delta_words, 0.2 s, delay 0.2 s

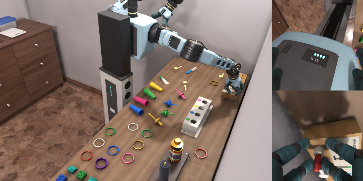R 613 814 1114, 37 91 19, -66 11 74, 22, tips 19 -19 131, 19 19 131, -19 12 129, -19 -13 130. L 129 526 1439, -58 80 -13, 64 36 -67, 112, tips 19 66 131, 19 -66 131, -19 -66 131, -19 66 131. Base. Camera 1665, 0 59 81, 100 0 0

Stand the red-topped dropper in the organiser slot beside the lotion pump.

R open 4t500498500i500502500m500506501r500495500 L right 0 B500500500
